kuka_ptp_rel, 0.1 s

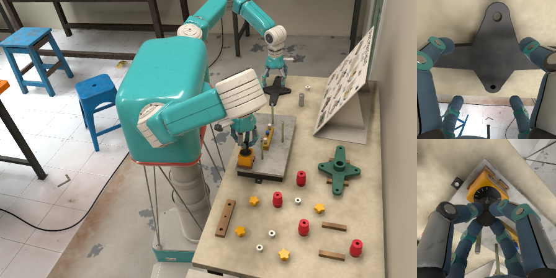R joints 122 49 -105 138 -77 56 -152, 275 -125 138, 2 0 -100, 25 97 0, 15, tips 0 -15 123, 13 0 123, 0 14 123, -15 0 123. L joints 79 87 -91 119 -88 68 -6, 384 381 56, -2 0 -100, 60 -80 -1, 95, tips 0 54 123, 54 0 123, 0 -54 123, -54 0 123. Torso joints 395. Base. Camera 361 -1049 983, -17 74 -66, 99 11 -13

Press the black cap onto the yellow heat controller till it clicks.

R: GRIP(0.5)
L: GRIP(95.2)
